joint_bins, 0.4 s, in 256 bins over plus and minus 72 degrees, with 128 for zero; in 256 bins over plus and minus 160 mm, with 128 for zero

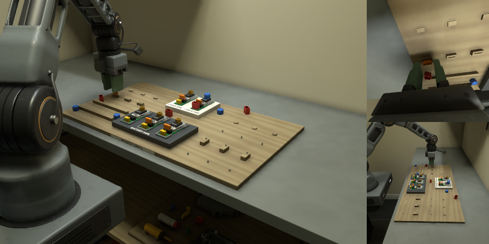R joints -30 37 89 -1 54 33, 503 255 50, 1 -1 -100, -4 -100 1, 28. Torso joints 462. Base. Camera -215 -549 426, 72 54 -43, 59 -81 -2

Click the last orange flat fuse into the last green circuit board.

128 129 130 128 124 129 76 128 128 128 128
